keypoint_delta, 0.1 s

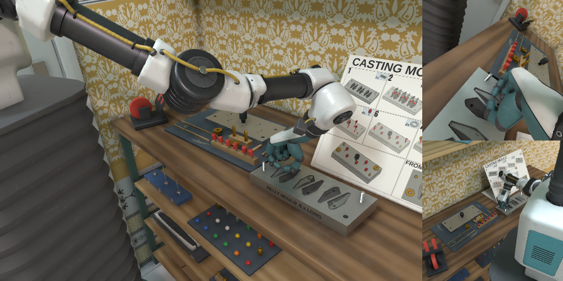R 129 496 707, -9 99 -8, -72 -1 70, 2, tips 19 33 106, 18 57 108, 7 44 66, -10 42 59, -22 40 54. Base. Camera 522, -5 48 87, 99 10 0

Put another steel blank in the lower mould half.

R500500499497501504503501497t499501499i500498499m500500500r500500500l500499501 B500500500
